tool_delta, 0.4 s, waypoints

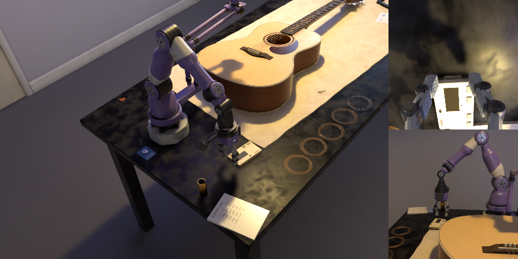R -6 896 853, 0 100 0, -60 0 80, 45. Camera 934, -9 66 74, 99 13 0

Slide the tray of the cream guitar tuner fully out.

R496499520500501501488
